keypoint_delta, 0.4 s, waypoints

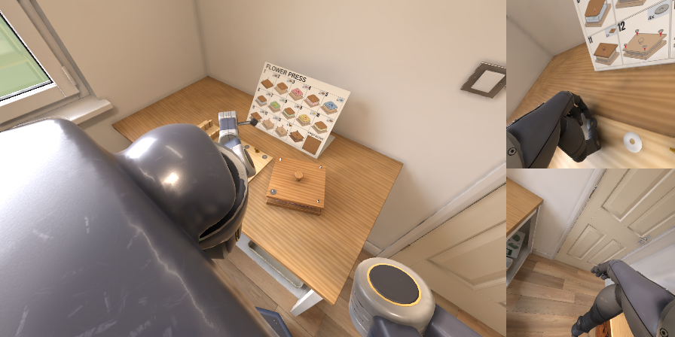R 466 453 -89, 0 100 0, 85 0 53, 96, tips 15 -12 123, 21 106 124, 4 106 125, -13 107 122, -28 104 102. L -90 703 765, 0 100 0, 11 0 -99, 8, tips 18 -30 107, 18 -62 108, 6 -44 67, -10 -40 60, -22 -40 54. Base. Head 58 50. Camera 1507, 0 77 64, 100 0 0

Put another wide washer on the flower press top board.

R500500500500500501500500501 L500470500499500508501500492t500497498i501505498m500500498r500500499l501499499 B500499500 E499500
